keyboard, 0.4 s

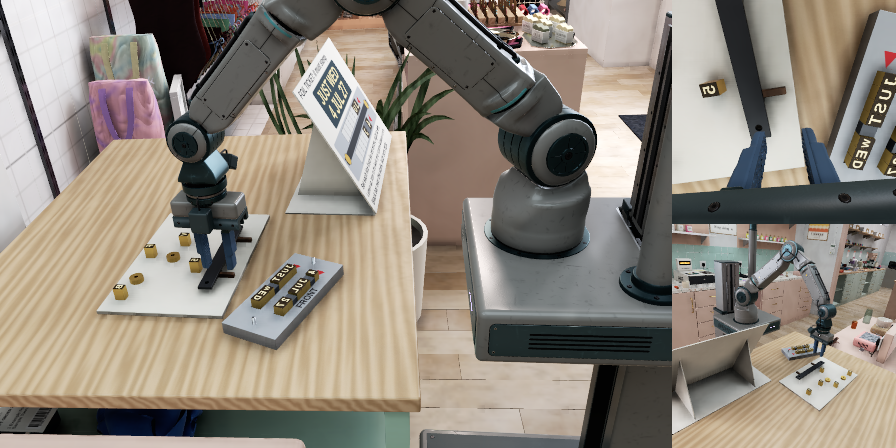R -231 561 887, 0 100 0, 98 0 -21, 33. Base. Camera 629, -3 49 87, 100 6 0

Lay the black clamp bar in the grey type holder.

> a21 f13 w19 q3
